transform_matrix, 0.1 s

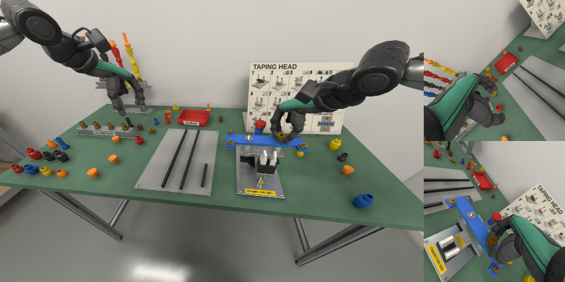R 505 -148 150, -2 0 -100, 90 44 -2, 20, tips 13 29 123, 24 65 125, 6 63 124, -10 41 58, -21 40 53. L 527 305 214, -2 1 -100, -99 17 2, 56, tips 15 -11 125, 24 -82 126, 6 -82 125, -10 -40 66, -22 -39 59. Base. Head 7 31. Camera 165 10 407, 75 10 -65, 12 -99 -2
right matrix: -0.439 0.898 -0.015 0.505 0.899 0.439 -0.004 -0.148 0.003 -0.016 -1.000 0.150; gripper: 0.020; thumb: 0.013 0.029 0.123; index: 0.024 0.065 0.125; middle: 0.006 0.063 0.124; ring: -0.010 0.041 0.058; little: -0.021 0.040 0.053
left matrix: -0.168 -0.986 -0.015 0.527 -0.986 0.168 0.006 0.305 -0.004 0.016 -1.000 0.214; gripper: 0.056; thumb: 0.015 -0.011 0.125; index: 0.024 -0.082 0.126; middle: 0.006 -0.082 0.125; ring: -0.010 -0.040 0.066; little: -0.022 -0.039 0.059
base: 0.000 0.000 0.000
head: 0.121 0.540

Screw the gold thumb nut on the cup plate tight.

right matrix: 0.034 0.999 -0.008 0.505 0.999 -0.035 -0.006 -0.146 -0.006 -0.008 -1.000 0.150; gripper: 0.005; thumb: 0.018 0.043 0.119; index: 0.022 0.055 0.122; middle: 0.006 0.058 0.122; ring: -0.010 0.042 0.056; little: -0.021 0.041 0.051
left matrix: -0.169 -0.986 -0.014 0.527 -0.986 0.169 0.006 0.305 -0.004 0.014 -1.000 0.215; little: -0.021 -0.039 0.059
